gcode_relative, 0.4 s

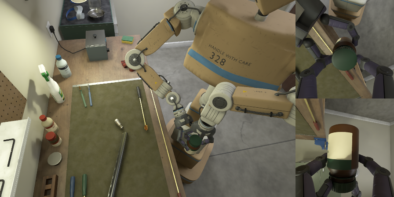R 358 27 151, 46 79 -40, -87 50 1, 54, tips 0 -40 146, 0 31 146. L 361 23 200, 1 3 -100, -27 96 2, 46, tips 0 31 146, 0 -32 146. Camera 744 -20 918, -51 -29 -81, -55 83 5

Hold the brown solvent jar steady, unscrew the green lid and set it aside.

T1 G91 G1 X0.0 Y0.0 Z0.0 A0.0 B0.0 C0.0 S39.1
T2 G91 G1 X0.1 Y-0.4 Z1.7 A-1.1 B-0.7 C37.2 S31.5
